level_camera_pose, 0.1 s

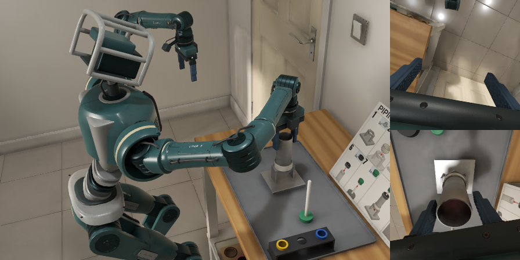R 223 852 1100, 0 100 -1, 87 1 48, 62. L -92 781 1500, 0 100 0, -40 0 92, 110. Base. Camera 1805, -5 58 81, 100 8 0
R556713525500600499587501548062 L477695625500600500460500592110 B500500500

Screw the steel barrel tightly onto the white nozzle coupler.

R556713525500600499587501548044
